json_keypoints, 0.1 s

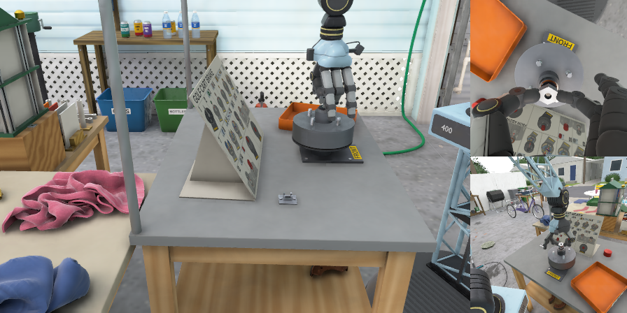R 456 -242 170, -1 -3 -100, 14 99 -3, 26, tips 0 -27 157, 30 94 176, 0 23 159, -30 99 175. Base. Camera 1135 708 555, -35 -83 -44, -92 39 -1
{"arm": {"points": [458.1, -239.4, 289.7, 453.4, -265.3, 170.4, 459.6, -219.5, 169.1], "thumb": [0.0, -26.8, 157.2], "index": [30.3, 94.0, 175.9], "middle": [0.0, 22.7, 159.3], "ring": [-30.3, 99.4, 174.9]}, "base": [0.0, 0.0, 0.000]}

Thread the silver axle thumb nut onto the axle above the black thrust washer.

{"arm": {"points": [458.2, -238.8, 283.5, 454.6, -257.4, 163.9, 458.8, -226.4, 163.1], "thumb": [0.0, -18.8, 154.3], "middle": [0.0, 10.0, 153.5], "ring": [-30.3, 99.2, 175.0]}, "base": [0.1, 0.0, 0.000]}
